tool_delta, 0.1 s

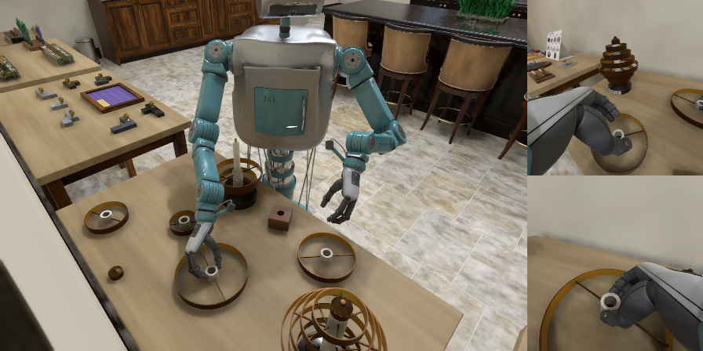R -147 753 536, 39 82 -42, -73 0 -69, 31, tips 16 23 124, 21 69 125, 4 69 126. L 192 627 649, -54 83 -12, -22 -1 98, 46, tips 15 -17 124, 21 -77 126, 4 -77 126. Base. Camera 1542, 0 61 79, 100 -1 0

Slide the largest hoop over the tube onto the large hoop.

R499500501501500499499t499500500i500501500m500499500 L467475521501501499501t500500500m500500500 B500500500
